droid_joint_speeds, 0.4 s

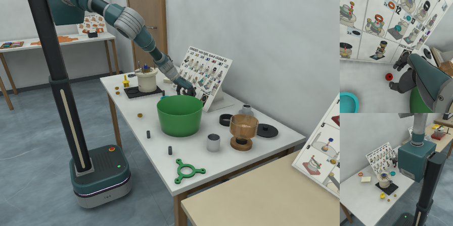R joints 54 55 -104 79 18 -41 104, 522 -376 790, -1 -1 -100, 87 -49 0, 42, tips 15 19 124, 24 75 126, 6 75 125, -10 40 66, -21 39 60. Torso joints 844. Base. Camera -42 -1395 1333, 36 80 -48, 90 -43 -4

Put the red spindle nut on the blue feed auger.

[-0.16, -0.18, 0.05, -0.30, -0.10, 0.12, 0.09, 0.71, 0.002, 0.031, -0.005, -0.002, -0.014, -0.002, -0.002, -0.012, -0.002, 0.000, 0.000, -0.006, -0.002, 0.002, -0.004, 0.000, 0.000, 0.000, 0.000]
